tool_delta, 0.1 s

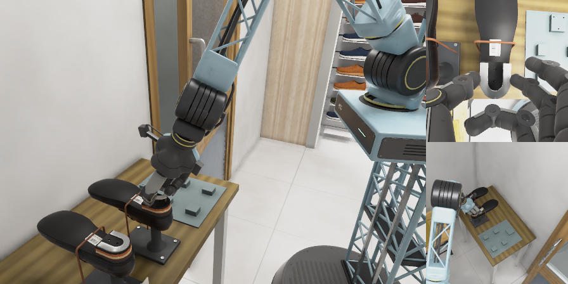R -123 450 627, -38 90 23, 43 -6 90, 45, tips 0 -38 176, 30 51 178, 0 30 179, -30 -25 119. Camera 648, 1 45 89, 100 -3 0

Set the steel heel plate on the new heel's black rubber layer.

R498500505500500500485t500511498i500501500m500484495r500500500
